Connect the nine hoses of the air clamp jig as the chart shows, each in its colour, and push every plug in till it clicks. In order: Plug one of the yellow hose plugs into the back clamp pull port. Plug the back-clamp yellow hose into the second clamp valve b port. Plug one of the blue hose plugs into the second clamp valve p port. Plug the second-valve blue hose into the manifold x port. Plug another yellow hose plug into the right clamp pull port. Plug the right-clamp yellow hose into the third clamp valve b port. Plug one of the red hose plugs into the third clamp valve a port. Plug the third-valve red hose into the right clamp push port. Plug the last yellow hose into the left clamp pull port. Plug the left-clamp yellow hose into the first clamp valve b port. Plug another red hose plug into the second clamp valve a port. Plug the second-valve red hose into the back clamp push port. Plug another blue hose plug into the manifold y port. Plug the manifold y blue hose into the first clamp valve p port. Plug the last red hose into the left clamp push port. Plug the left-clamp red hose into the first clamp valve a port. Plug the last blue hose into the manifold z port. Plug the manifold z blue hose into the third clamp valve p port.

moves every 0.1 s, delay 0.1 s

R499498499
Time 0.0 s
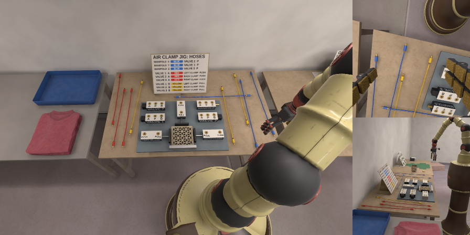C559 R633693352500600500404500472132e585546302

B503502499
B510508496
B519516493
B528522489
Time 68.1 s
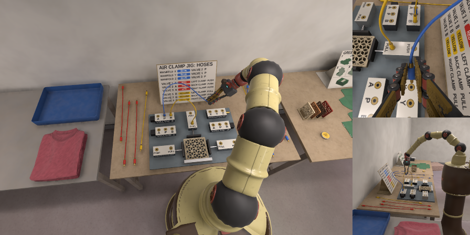C559 R560730418431571486481500598015e581612356

R500530497500501504500
R501520498
R500508498
R499502498
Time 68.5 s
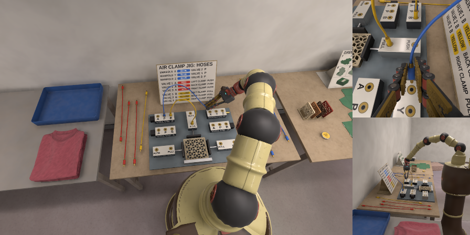C559 R560742417427567486482500598015e582621356

hold
hold
hold
hold
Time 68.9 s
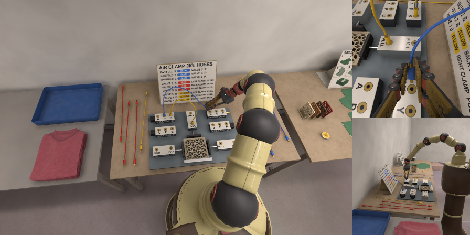C559 R560742417428568487482500598015e583622356

hold
R503505499
R507513499
R506516499
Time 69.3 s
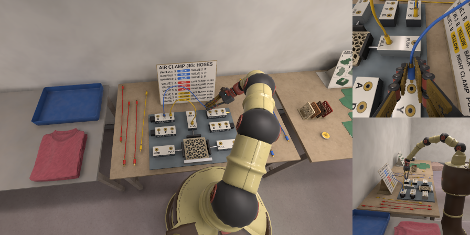C559 R562744418428568487481500598015e584625357

R502512499
R500505499
hold
hold
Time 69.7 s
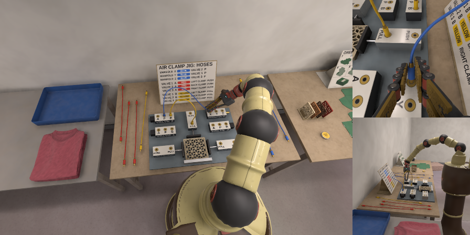C559 R563749418428568487482500598015e584628357

hold
R501501498
R503501499
R507501499
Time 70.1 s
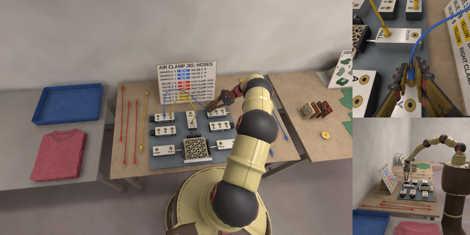C559 R563749418427568486482500598015e585629357

R511500500
R513500501
R513502501
R509505500
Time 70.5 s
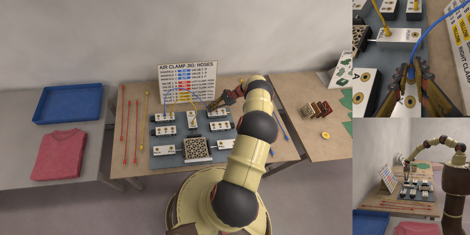C559 R567748419427567486482500598015e588631357

R503506499
R499507498
R498509497
R497510497
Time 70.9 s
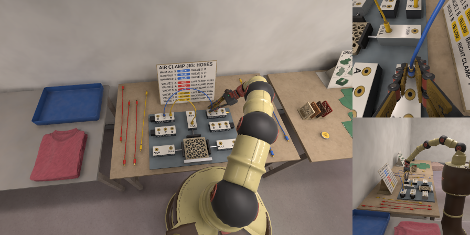C559 R568749420427567486482500598015e587633358

R496511496
hold
hold
hold
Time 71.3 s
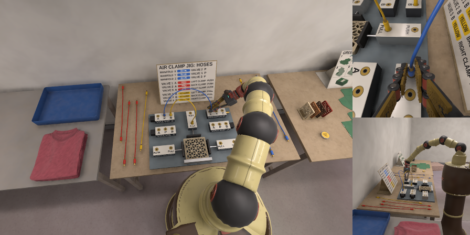C559 R568750420427567487482500598015e587633358

R498502498
R500498500
R500497500
hold
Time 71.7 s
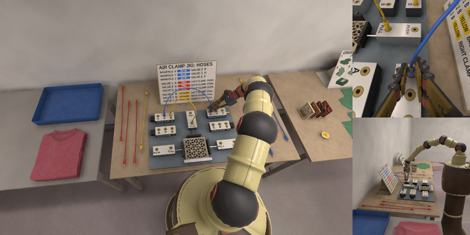C559 R568750419427567486482500598015e587633358

hold
hold
hold
R500495501
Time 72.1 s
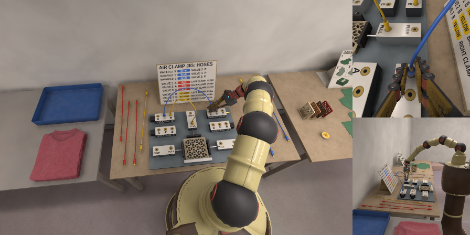C559 R568750419428568486482500598015e587632357

R500494501
hold
hold
hold
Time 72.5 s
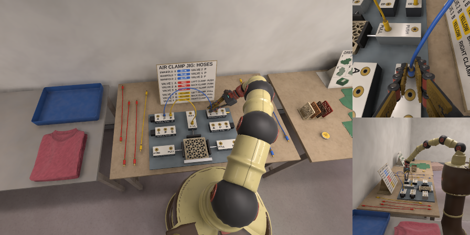C559 R567750418428568486482501598015e586631357

R501493501
hold
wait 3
R499498498500500500500
hold
